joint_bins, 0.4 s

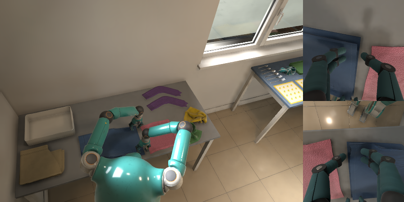R joints 104 33 -110 108 93 -48 -29, 351 -14 37, -4 9 -99, -50 86 10, 36, tips 0 -27 146, 12 25 146, -12 26 147. L joints 96 26 -104 59 -74 71 -11, 540 86 38, -5 11 -99, 49 -86 -12, 36, tips 0 27 145, 12 -26 147, -12 -26 147. Torso joints 486. Base. Camera -442 -121 1567, 65 6 -76, 17 -98 7

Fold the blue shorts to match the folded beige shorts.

122 125 125 124 122 131 129 73 128 128 128 128 128 128 128 128 128 123 124 127 122 126 125 127 72 128 128 128 128 128 128 128 128 128 128 128 128 128
